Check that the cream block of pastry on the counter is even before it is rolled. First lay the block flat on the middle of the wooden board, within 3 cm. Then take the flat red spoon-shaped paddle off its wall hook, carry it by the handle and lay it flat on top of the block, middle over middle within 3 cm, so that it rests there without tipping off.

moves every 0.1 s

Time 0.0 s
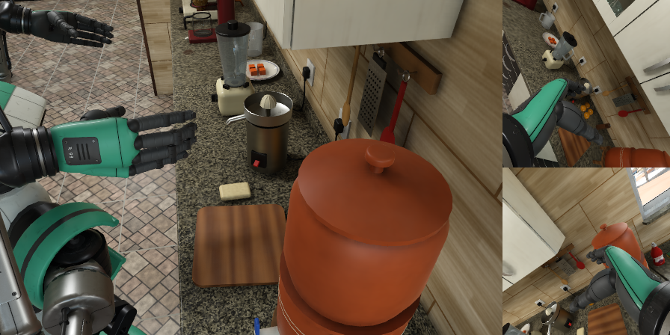C541 R469570363537528588593490464096t515488623i521606624m504606625r487607622l472604602e449628284 L407582474590518460466472410096t515512623i521394624m504394625r487393622l472396602e322643488

hold
R499497499 L500497499e497496499
R499492498e503492500 L499491499e491489497
R499485498e505485499 L498484498e486480494
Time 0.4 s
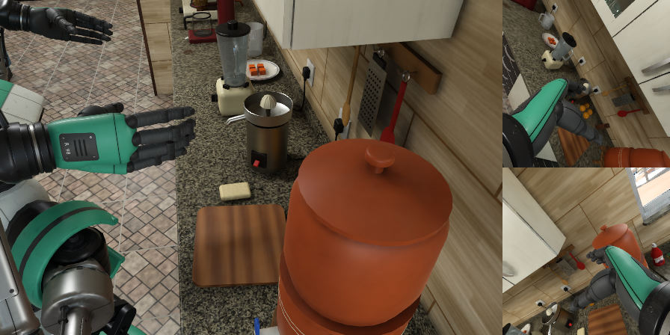C541 R469568363537528588593489464096t515488623i521606624m504606625r487607622l472604602e450627284 L407580474590518460466472410096t515512623i521394624m504394625r487393622l472396602e320641487

R499479498e503478498 L498478498e487475493
R499474498501500500500e501473497 L498473498e491472494
R499475500e501474497 L499475500501500500500e492473494
R500478501e502476498 L501479501e492477494
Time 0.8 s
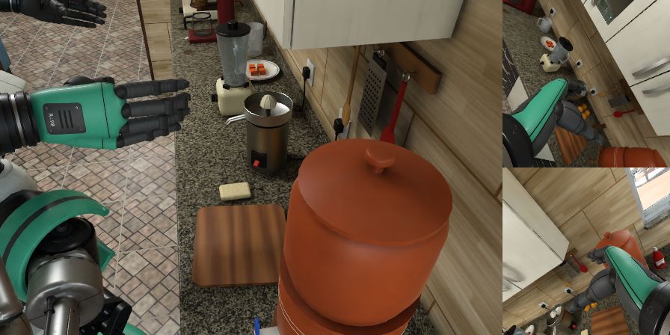C541 R468557362537527589593490464096t515488623i521606624m504606625r487607622l472604602e450616283 L406568473590519460466473410096t515512623i521394624m504394625r487393622l472396602e316629484

R501481501e502479498 L501482501e493479495
R501481501e501479498 L500481501e494479495
R500481501e501479498 L500481501e495479496
R500482500e502480498 L500482501e495481496
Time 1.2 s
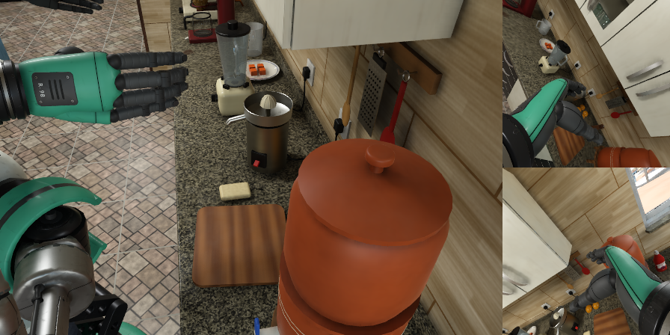C541 R468548362537527589593490464096t515488623i521606624m504606625r487607622l472604602e451606282 L407560473590519460466473410096t515512623i521394624m504394625r487393622l472396602e313620482

R500481500e502479498 L500481501e495479496
R501479501e503477499 L501480501499500500500e495478496
R501480502e503477500 L501481501e495478496
R501483502499500500500e504480500 L501484501e494480496
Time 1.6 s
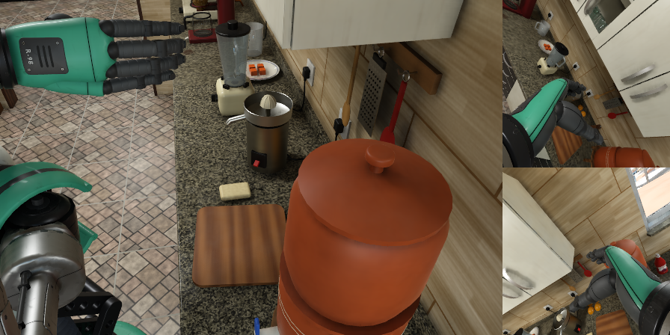C541 R469540363537527589593490464096t515488623i521606624m504606625r487607622l472604602e452597281 L407552474590518460465472410096t515512623i521394624m504394625r487393622l472396602e312610481

R501488501e507485501 L501489501e492484496
Re508492502 Le494491497
hold
L500500501
